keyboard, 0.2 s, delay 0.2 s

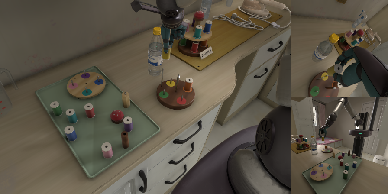R 85 412 646, 0 100 0, 28 0 96, 20, tips 15 29 124, 24 65 125, 6 64 125, -10 43 56, -22 42 51. Base. Camera 613, 1 72 69, 100 -2 0

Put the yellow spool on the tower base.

> d2 f28 w1 x15
